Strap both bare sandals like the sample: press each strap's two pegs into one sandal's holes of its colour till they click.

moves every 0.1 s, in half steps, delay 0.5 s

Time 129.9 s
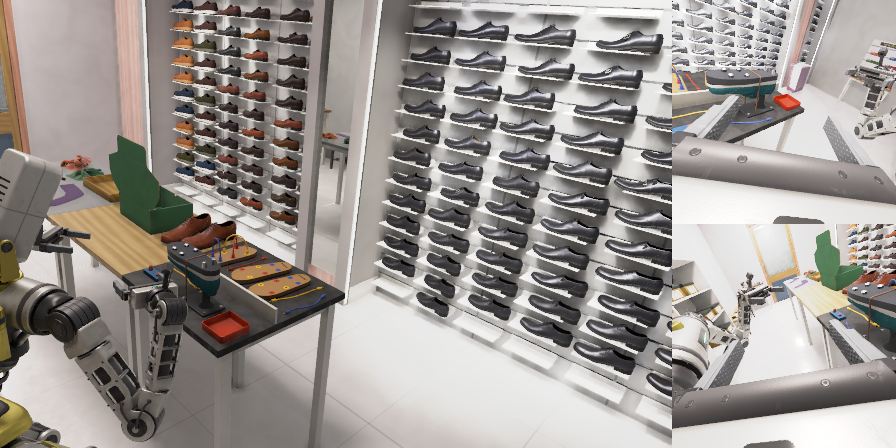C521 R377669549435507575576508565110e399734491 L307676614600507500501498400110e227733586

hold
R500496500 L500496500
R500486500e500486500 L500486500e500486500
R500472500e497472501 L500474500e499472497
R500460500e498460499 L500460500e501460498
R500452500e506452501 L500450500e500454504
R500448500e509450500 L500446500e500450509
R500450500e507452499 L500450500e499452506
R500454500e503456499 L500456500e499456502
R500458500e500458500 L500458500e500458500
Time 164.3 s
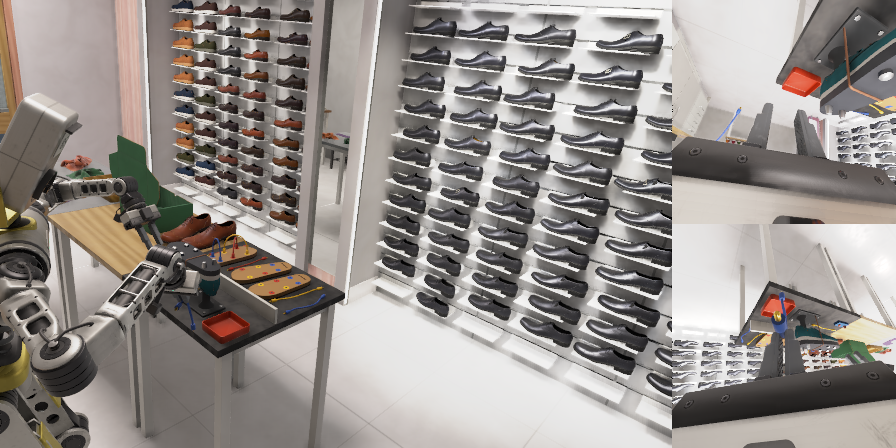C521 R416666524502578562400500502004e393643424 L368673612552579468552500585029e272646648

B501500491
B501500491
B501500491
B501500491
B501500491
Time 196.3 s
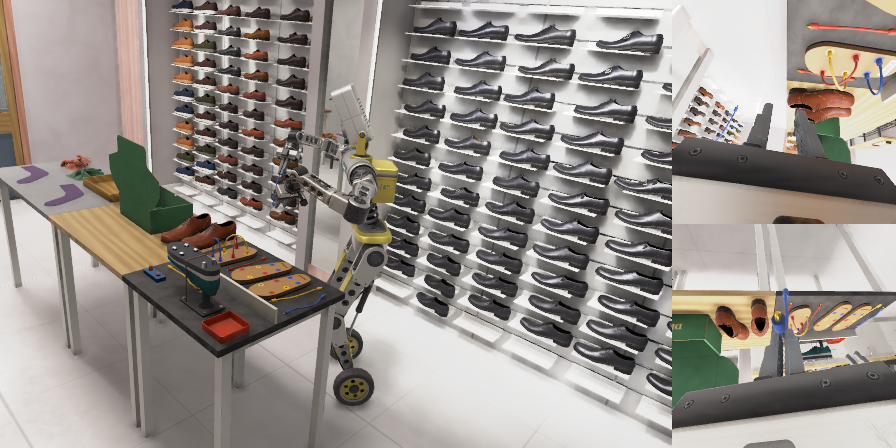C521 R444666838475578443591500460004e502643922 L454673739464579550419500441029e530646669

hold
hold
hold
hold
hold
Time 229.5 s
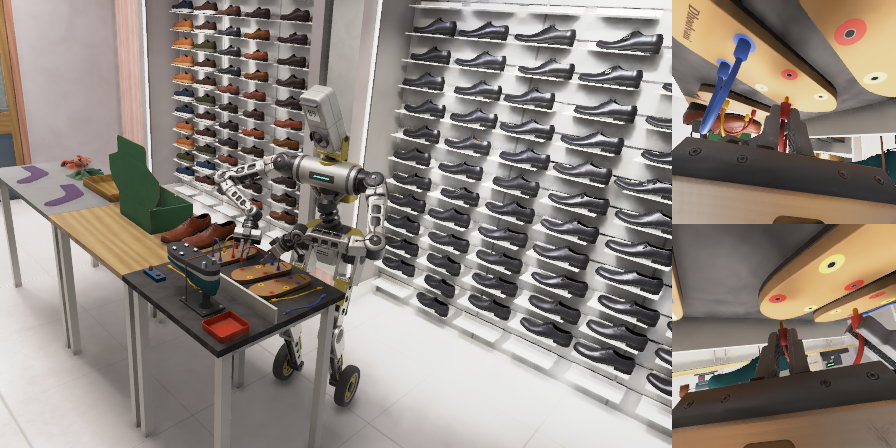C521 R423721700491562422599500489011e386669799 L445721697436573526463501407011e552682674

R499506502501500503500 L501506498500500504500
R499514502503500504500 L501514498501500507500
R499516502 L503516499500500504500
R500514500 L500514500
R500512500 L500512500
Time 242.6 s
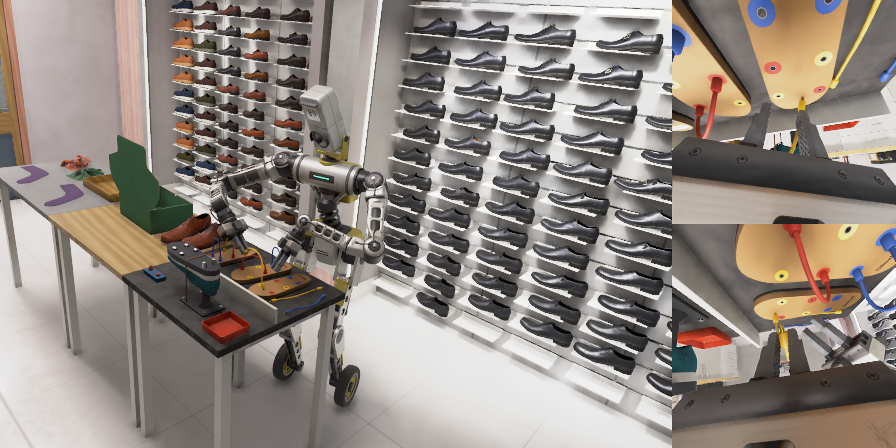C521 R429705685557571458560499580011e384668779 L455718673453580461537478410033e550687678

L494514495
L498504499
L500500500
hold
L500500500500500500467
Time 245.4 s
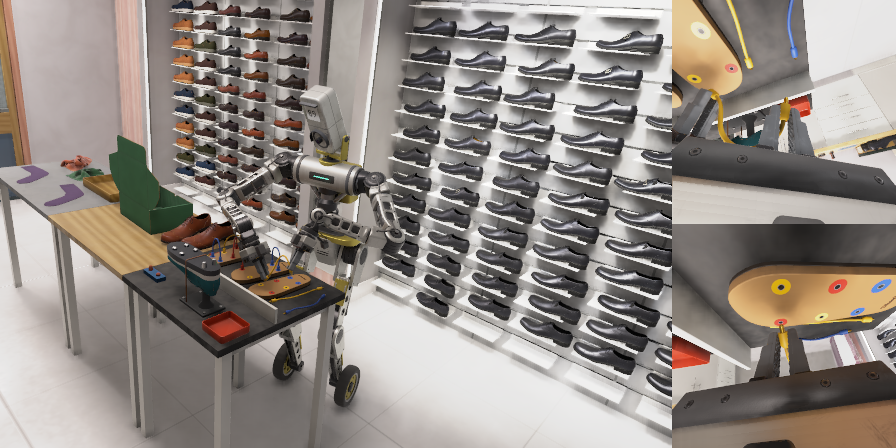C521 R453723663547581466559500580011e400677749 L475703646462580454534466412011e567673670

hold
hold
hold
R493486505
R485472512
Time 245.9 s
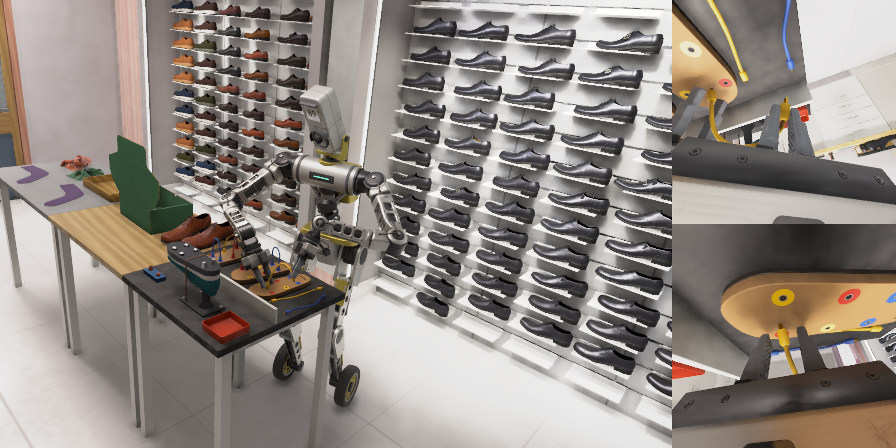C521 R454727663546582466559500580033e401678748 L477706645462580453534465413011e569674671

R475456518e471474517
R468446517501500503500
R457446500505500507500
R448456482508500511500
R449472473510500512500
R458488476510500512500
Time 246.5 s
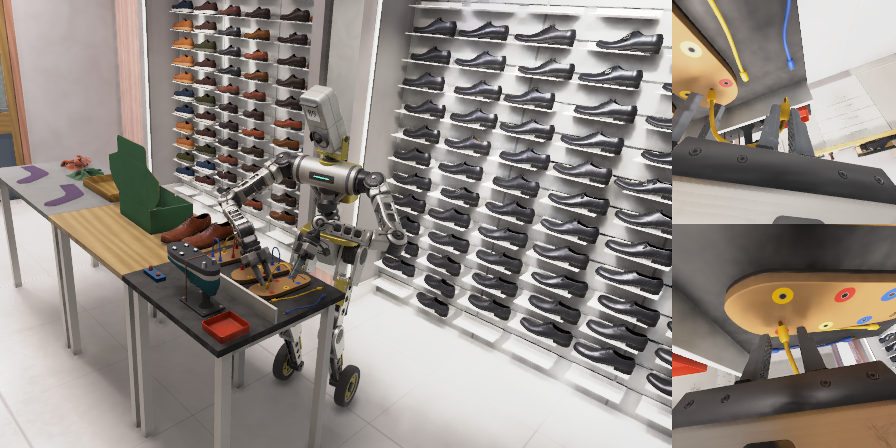C521 R452723665546582466559500580033e398675750 L477706645462580453534465413011e569674671

R475498487507500508500
R491500495
hold
hold
R526514511491500495500
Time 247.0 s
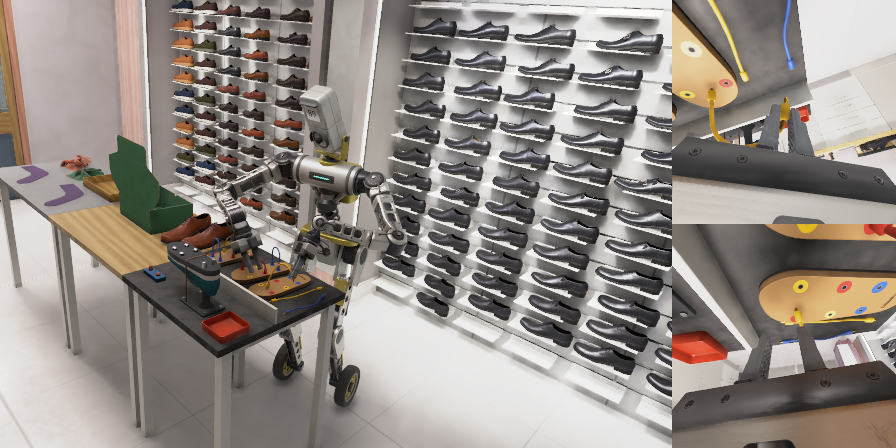C521 R440712662540587470560500580033e396667746 L477706645462580453534465413011e569674671

R550528521482500491500
R560542520477498488500
R557546507478498486500
R544546498483500489500
R531536492489500494500
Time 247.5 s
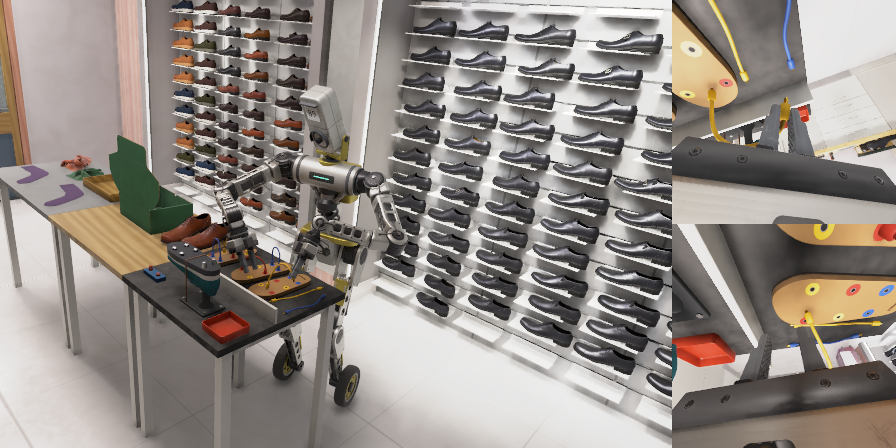C521 R440713662538587470560501580033e396668746 L477706645462580453534465413011e569674671

R521526490
R514518489
R507510495
hold
hold
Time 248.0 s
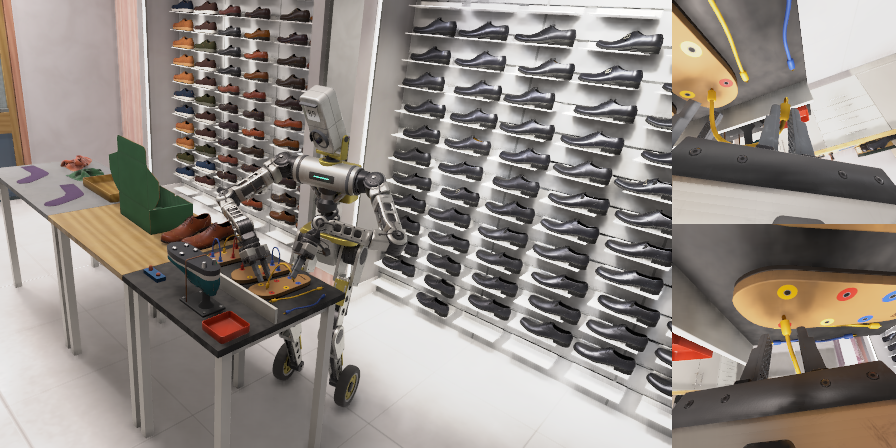C521 R453724664546578457560509580033e398678753 L477706645462580453534465413011e569674671

hold
R500500500500500500467
hold
hold
hold
hold
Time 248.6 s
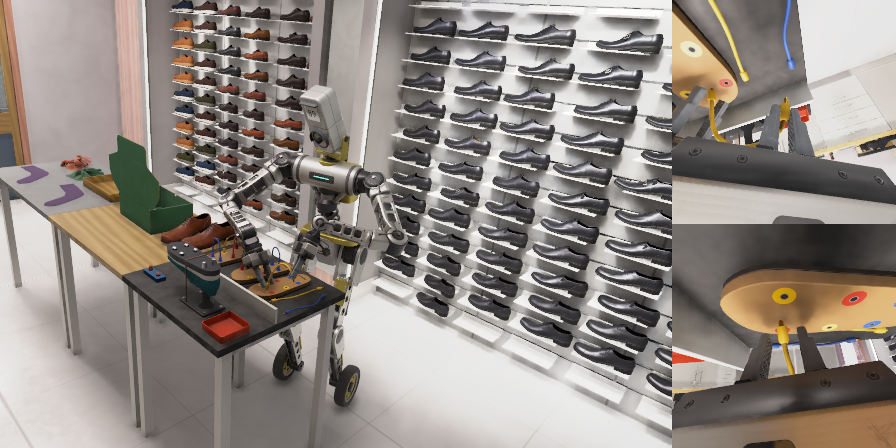C521 R455726662546577457559509580033e400679752 L477706645462580453534465413011e569674671

hold
R497472505500506500500 L493490505504506502500
R494442515499512497500 L485478512507512504500
R489416526499518497500 L475468523508518506500
R486406540500524496500e462464534 L462466534510524507500
R481406553498528495500 L447468549514528507500
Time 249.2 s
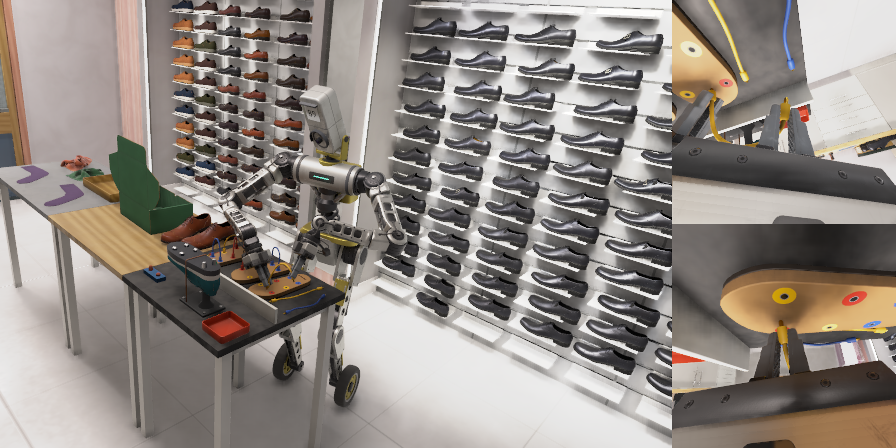C521 R455726662546577457559509580011e400679752 L477706645462580453534465413011e569674671

R477416567498530495500 L436474559516530508500
R473440578499532493500 L426486569515532510500
R469464585499534493500 L418500575515534510500
R470492588499534493500 L415518577517534511500
R471518586498534495500 L417532576517534511500
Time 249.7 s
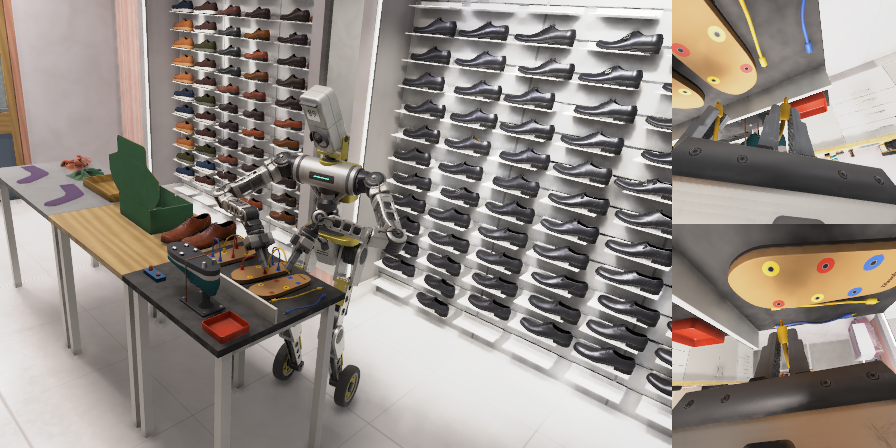C521 R451705671540576448573508568011e391672760 L468699653451581468519474405011e565672669

R472548580498534495500 L424550573515534510500
R474568572498534495500 L430564565515532510500
R480584560501530494500 L443574554516530508500
R485588546500526496500 L456578540512526506500
R489580530499520497500 L473568526508520506500
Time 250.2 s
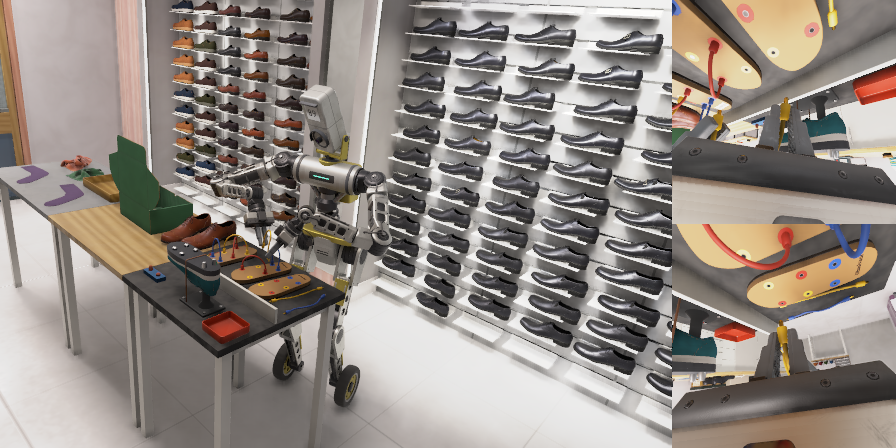C521 R444698693526573437591504542011e384668783 L447701672438579497490489401011e551676670

R493560519499514497500 L485552517506514505500
R497534510 L495528506
R499512502500502500500 L499510502
L501500498500500500500
hold
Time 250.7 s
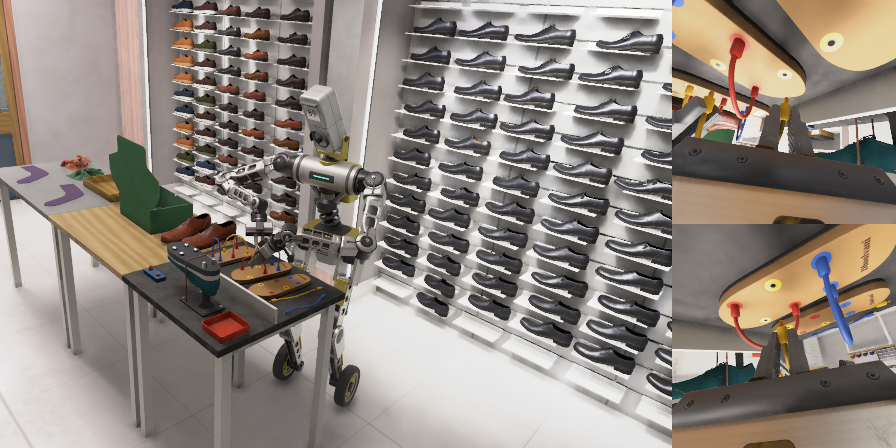C521 R439718707512571431598500517011e387671801 L433719685436573523466499406011e540685677

hold
R499506502497500501500 L500508500498500499500
R499512502495500502500 L500516500
R499514502 L501518503497500501500
R500512500 L500514500
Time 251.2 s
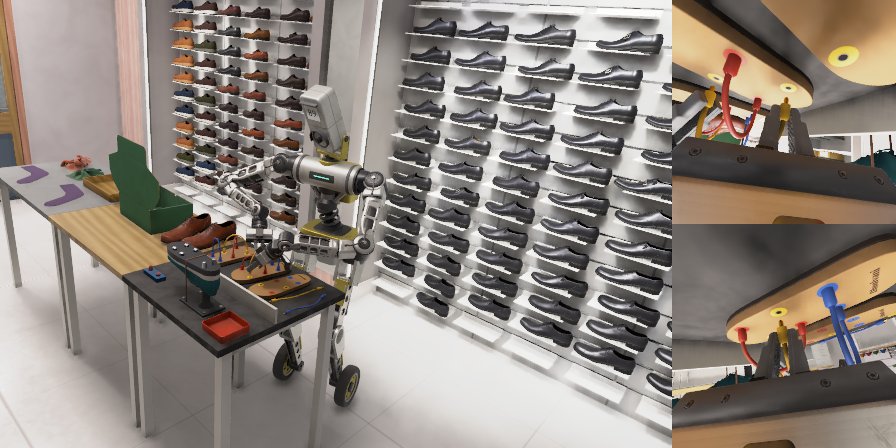C521 R438723708510571431599500514011e388673803 L432723686435572526463500407011e540686678

R500512500 L500512500
R500512500 L500512500
R499512502 L502512501501500498500
R499514502 L503516499
hold
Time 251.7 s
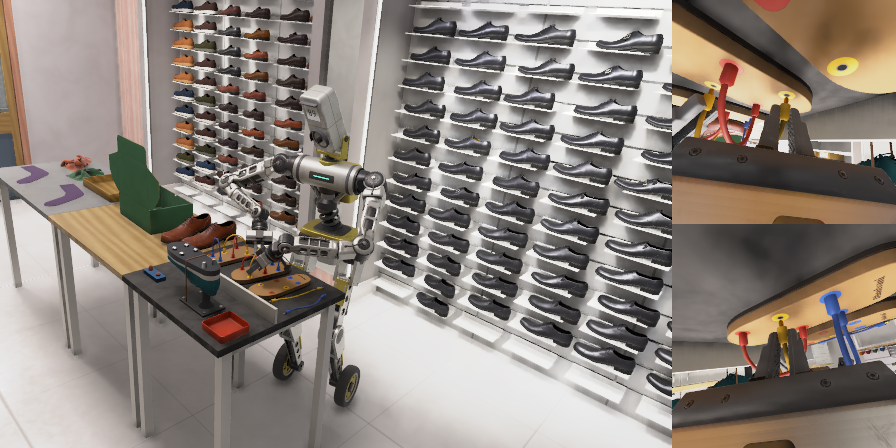C521 R438725709510570429599501514011e389674804 L432726686435572525463498407011e540687679

R499510502
hold
hold
R498518504 L504518497
R498526504 L505526498
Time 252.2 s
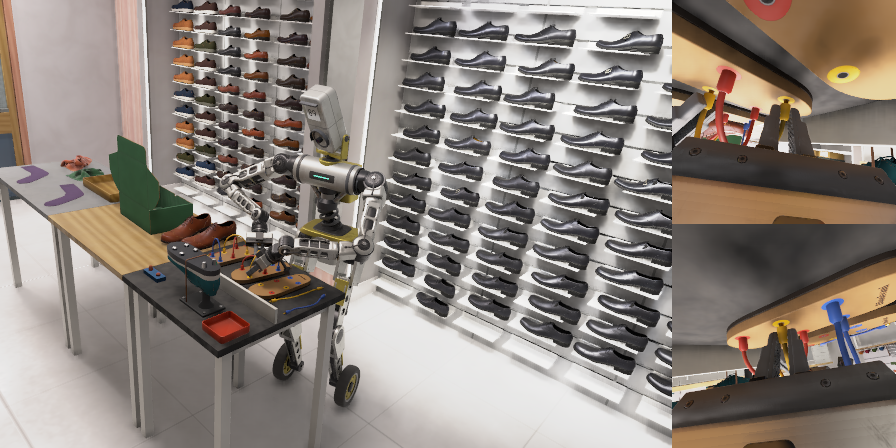C521 R438727709510569428599501515011e390674804 L432727686435571525463499407011e540688680

R498530504504502500500 L505532498
R499536506e504510493 L506538497
R499538506 L506542497
R499542506509500500500 L506544497
L506546497
R498540508
hold
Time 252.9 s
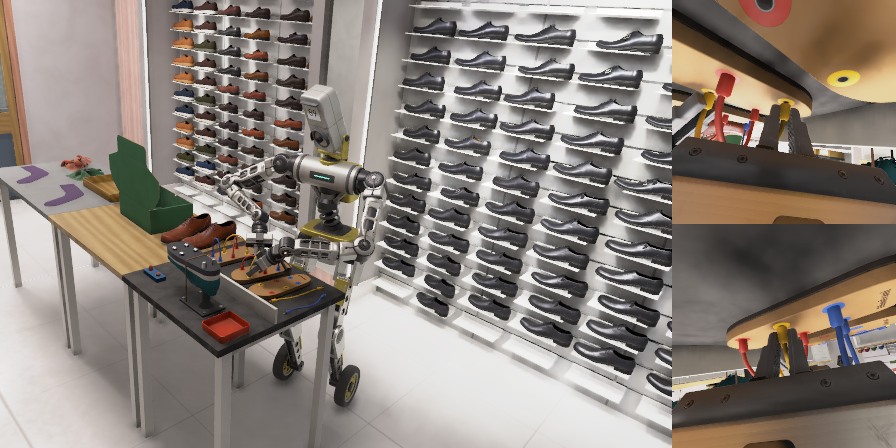C521 R438728709509568427599502514011e390675804 L432728686434570525463498407011e540689681

hold
R498518504 L505524498
R499504502510500498515 L503506499498498490515e497488489
R499500502 L501500498
R504498502504500500500
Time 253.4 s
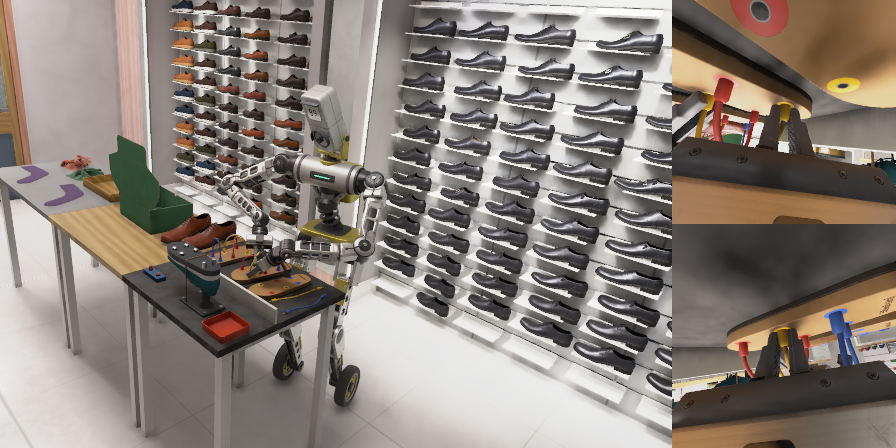C521 R438729708509567426599502514011e390675804 L432729686432569526463498407012e540689681

hold
hold
L502498501
R500494500 L504494500
R500472500 L513476493
R497450501 L522458489
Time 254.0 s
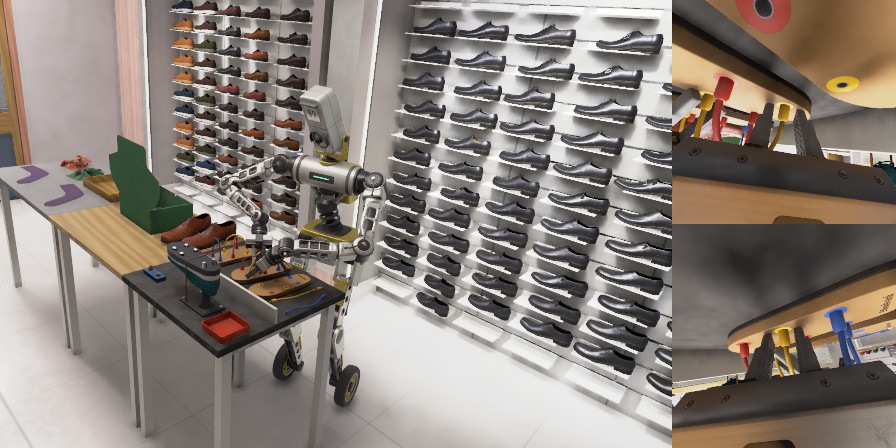C521 R438729709510569429599501514026e390675803 L432729686435572525463499407026e540688679

R499440502 L529448488
R501444503 L528452490
R499466502 L516470495
hold
R500500500 L500500500
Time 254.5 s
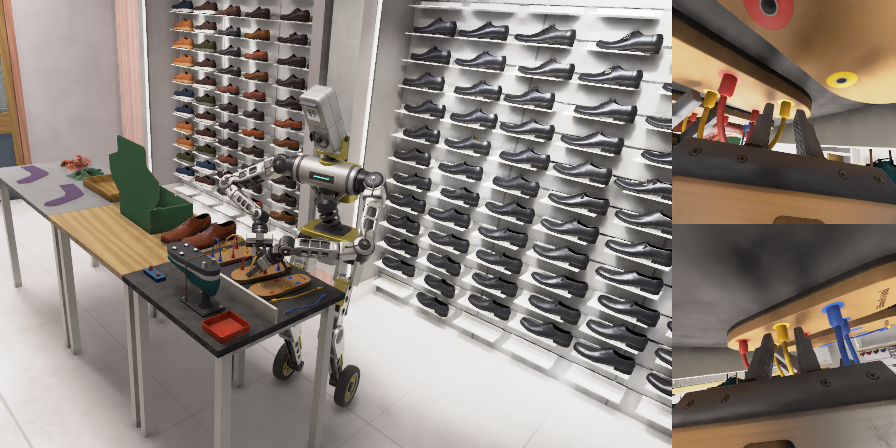C521 R438725709510570429599501514026e388673803 L434725685435572525464499407026e542686678

hold
R499498497500498500496
R489484490500494504500
R477464484502488510500
R466444475503478515500
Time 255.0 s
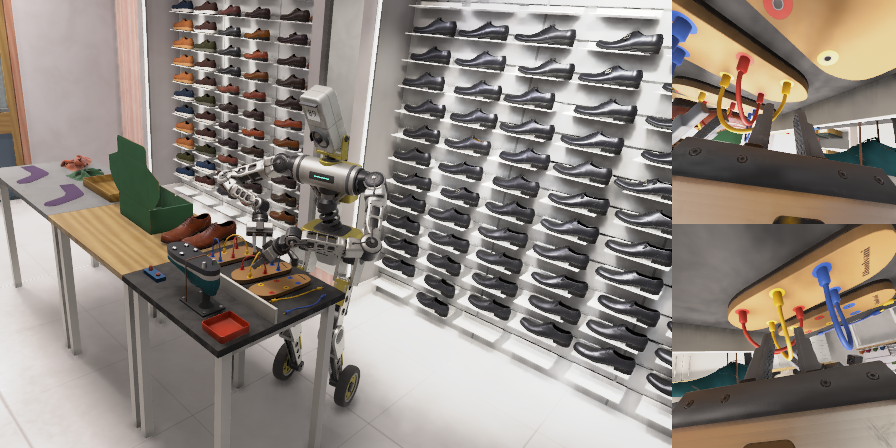C521 R438715709509570429599501514026e387669803 L439717684435572525464499407026e546684675

R457432471504472518500
R449428471503470520500
R448430475505468521500
R448436479505468521500
R448442482505468521500
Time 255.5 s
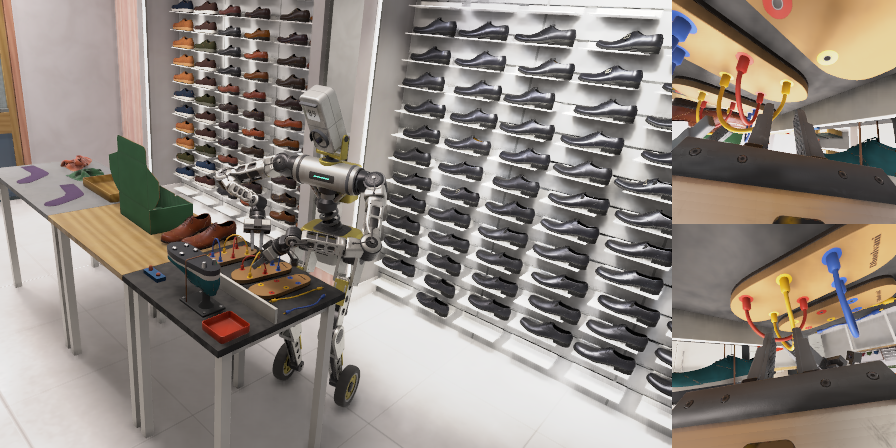C521 R434708706511571431597507523022e384664801 L439717683435572525463499407026e546684675

R448450487505468521500
R450454492505466521500
R450460497505466521500
R451466499504468522500
R453472505502468522500
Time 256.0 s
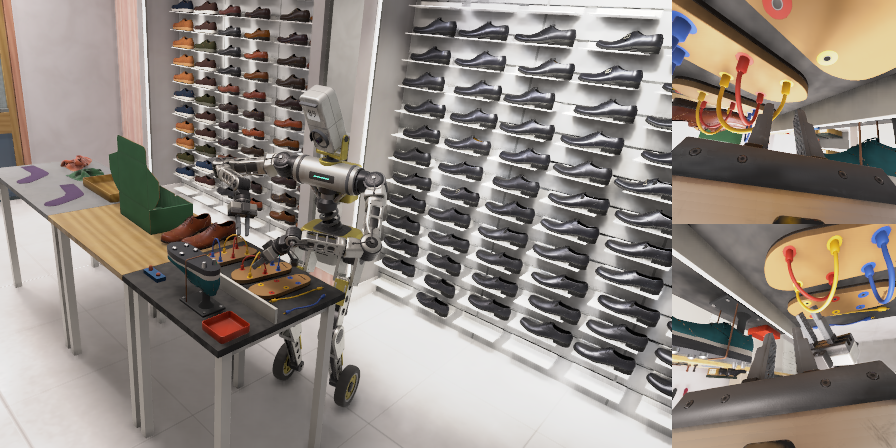C521 R420690699516577438584523550022e381653799 L439717683435572525463499407026e546684675

R452478509505468521500
R452484511505468521500
R455488513504468522500
R457496518504468522500
R458502523504468522500
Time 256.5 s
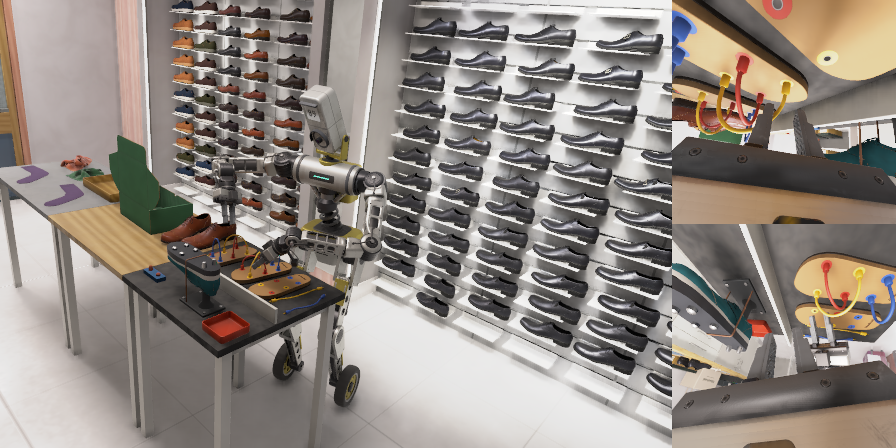C521 R407680699518582446559534573022e380649797 L439717683435572525463499407026e546684675

R460508524505468521500
R463512528505468521500
R466520530504468522500
R469526533504468522500
R472532537505468521500
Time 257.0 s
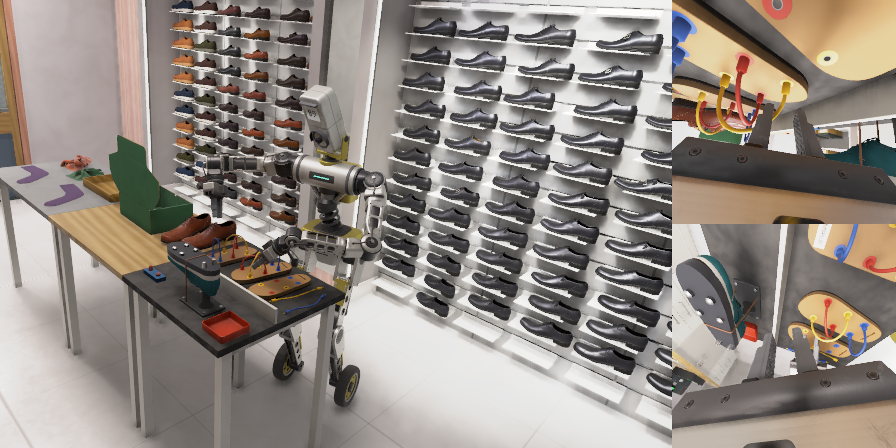C521 R395678703516588455528540587022e380648797 L439717684435572525463499407026e546684675

R475538539505468521500
R479544541504468522500
R482548543504468522500
R487556547505468521500
R490562549505468521500
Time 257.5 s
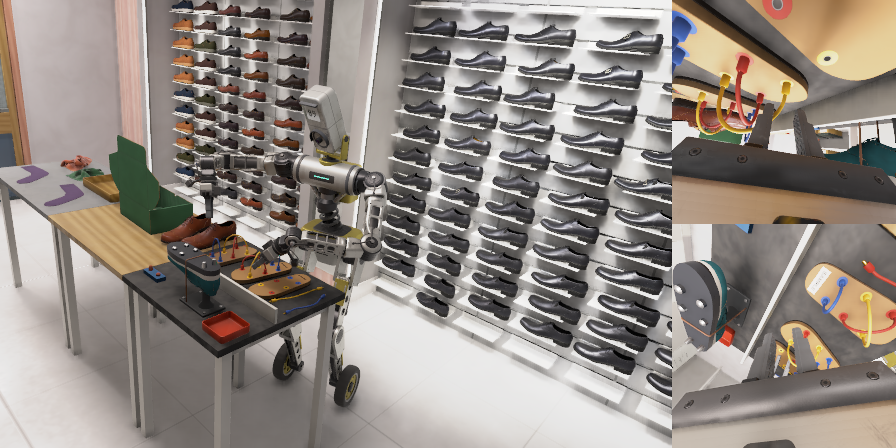C521 R386683711511592463493538592022e380646803 L439717683435572525463499407026e546684675

R496568552503468520500
R500572552503468520500
R504580554505468521500
R508584554505470521500
R512576547504474518500
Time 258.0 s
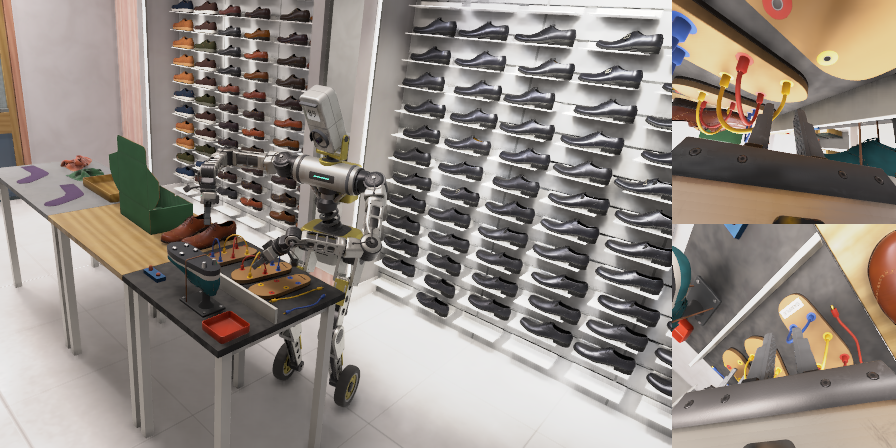C521 R381697723503595469460530587022e383642812 L439717683435572525463499407026e546684675

R510560537502480513500
R507534522501488507500
hold
hold
hold
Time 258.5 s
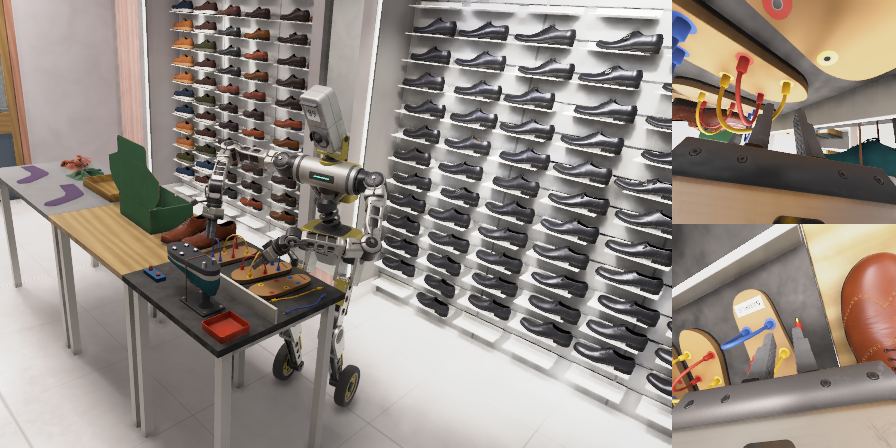C521 R383718737494596472433517572022e386637819 L439717684435572525463499407026e546684675

R497520494500508500497
R495540488502514501500
R495548488502514501500
R496542491500508500500
R497532494
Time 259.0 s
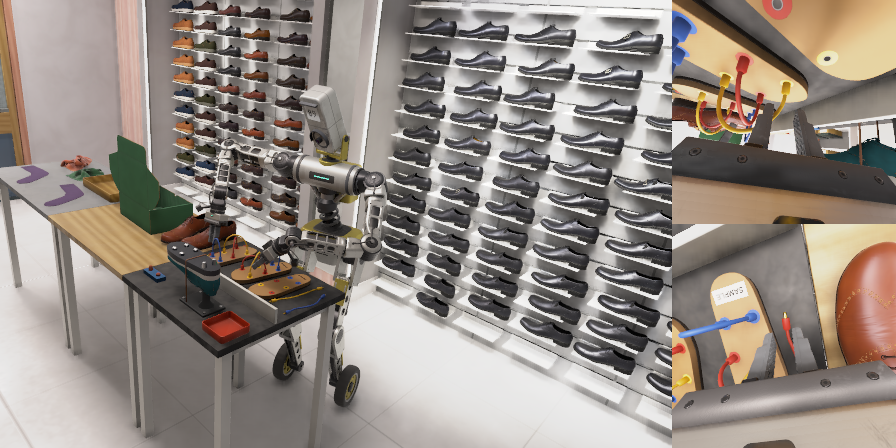C521 R384722740492596472429514569022e386637820 L439717683435572525463499407026e546684675

R497524496
R499518497
R499514497
hold
hold
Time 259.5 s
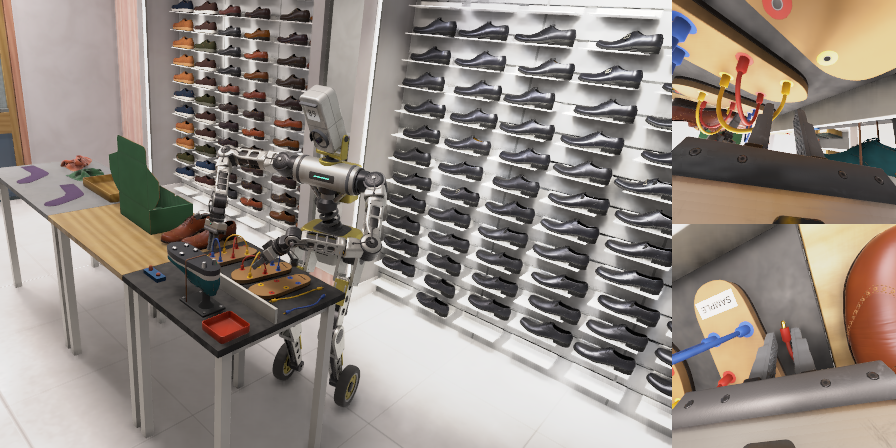C521 R382732737489596473435514574019e384644815 L439717684435572525463499407026e546684675

hold
R500500500500500500480
hold
hold
hold
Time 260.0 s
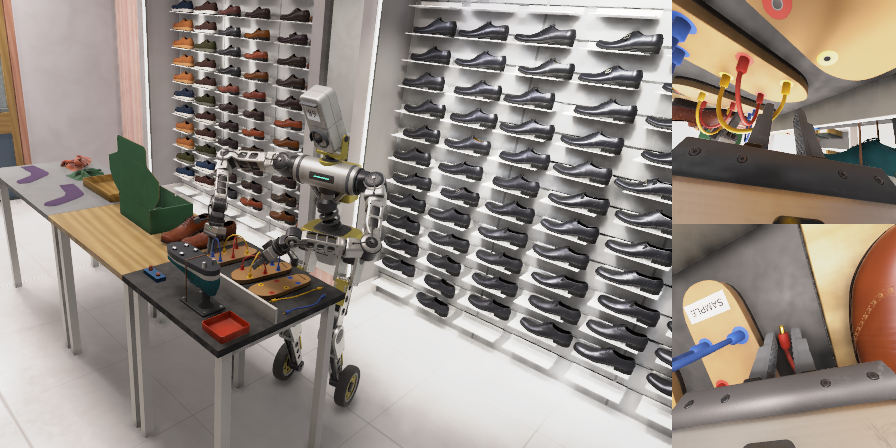C521 R382735737489596473435514574019e384646814 L439717684435572525463499407026e546684675

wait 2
R499500497 L499500497 B499500500
R498500495 L497500494 B497500500
R495500488 L494500490 B495500500
R492500485 L493500487 B492500500
R490500481 L491500482 B490500500
R488500480 L489500478 B488500500
R487500477 L487498477 B486500500
